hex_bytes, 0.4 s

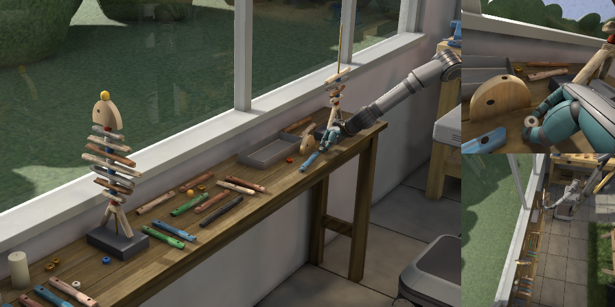R 330 944 2078, -52 85 -7, -13 0 99, 10, tips 13 21 105, 13 51 106, 5 37 62. Base. Camera 957, 0 42 91, 100 0 0

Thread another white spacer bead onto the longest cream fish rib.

8B38016EC800800800FFF80B85B7E180F7B87DA8008037DF800800800
